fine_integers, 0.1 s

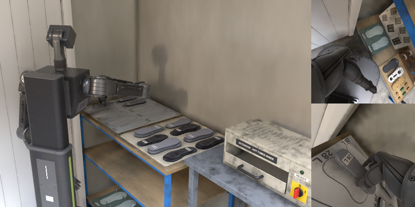R 494 -15 894, 14 -10 -99, 57 82 0, 24, tips 13 14 104, 13 64 105, 6 38 53, -8 36 47, -18 35 42. L 155 11 470, -3 -88 -48, -53 -39 75, 81, tips 13 10 103, 18 -89 104, 3 -90 105, -10 -90 102, -24 -88 86. Base. Camera -1619 -1104 1804, 88 30 -36, 32 -95 0
49377,-1466,89426,8899,28430,-798,2444,1287,1376,10418,1348,6403,10527,565,3758,5268,-844,3612,4672,-1823,3496,4243,15473,1063,47039,20014,-5939,3115,8060,1272,1036,10330,1772,-8905,10425,338,-8954,10525,-1049,-9012,10210,-2361,-8790,8572,0,0,0

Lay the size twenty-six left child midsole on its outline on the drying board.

52111,2519,89201,8927,28379,-773,963,1380,2692,10211,1441,5138,10315,564,3709,5338,-887,3556,4723,-1769,3419,4320,15481,1085,47040,20002,-5938,3120,8060,1260,1035,10330,1775,-8904,10425,338,-8954,10525,-1056,-9011,10210,-2368,-8788,8574,-4,4,1
